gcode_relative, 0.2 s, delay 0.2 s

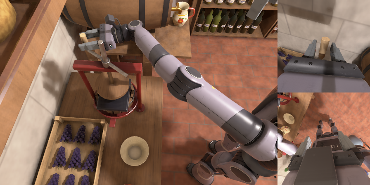R 342 7 643, 0 0 -100, 0 -100 0, 94. L 741 423 477, 56 81 -14, 82 -57 0, 48. Camera 215 577 987, 37 -29 -88, -65 -76 -2

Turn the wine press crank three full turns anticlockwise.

T2 G91 G1 X-16.4 Y-26.0 Z3.0 A-0.6 B0.7 C-1.4 S47.8
